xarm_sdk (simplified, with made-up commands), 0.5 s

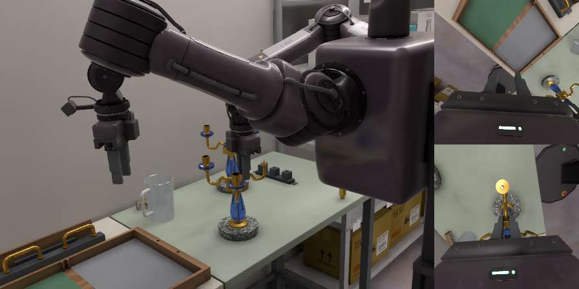R 481 -48 172, 0 0 -100, -97 25 0, 12. L 436 359 311, 0 -1 -100, 61 -79 0, 35. Base. Camera -337 789 638, 71 -64 -30, -68 -73 -6
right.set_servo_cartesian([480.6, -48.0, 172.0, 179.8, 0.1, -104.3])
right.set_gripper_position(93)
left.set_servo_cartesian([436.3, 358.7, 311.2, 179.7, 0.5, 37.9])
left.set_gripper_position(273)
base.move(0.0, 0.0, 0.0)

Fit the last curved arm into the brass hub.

right.set_servo_cartesian([480.8, -48.8, 161.7, 179.8, 0.0, -104.3])
right.set_gripper_position(18)
left.set_servo_cartesian([436.0, 358.6, 311.3, 179.7, 0.4, 37.8])
